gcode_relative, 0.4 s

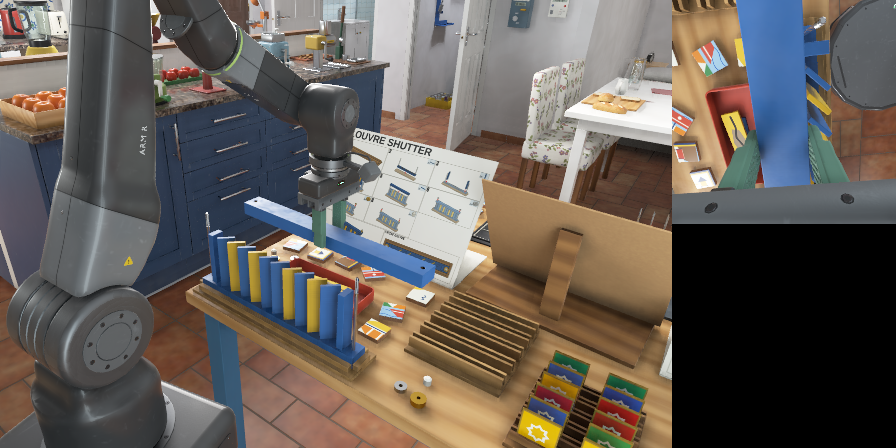R 463 -132 1014, 0 -1 -100, -97 26 0, 40. Base. Camera -245 -451 1429, 82 35 -45, 41 -91 3

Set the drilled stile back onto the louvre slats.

G91 G1 X-14.3 Y75.4 Z12.3 A-0.2 B0.0 C1.1 S29.6
